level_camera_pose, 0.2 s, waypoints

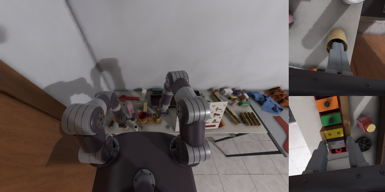R 147 838 355, 0 100 0, 0 0 100, 41. L -178 890 279, 0 100 0, -11 0 -99, 0. Base. Head 0 56. Camera 1732, 0 83 56, 100 0 0
R537710339500600500500500600041 L456723320500600500489500401000 B500500500 E500500

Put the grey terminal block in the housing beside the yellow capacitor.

R537710339500600500500500600045 L456727320500600501489501401000
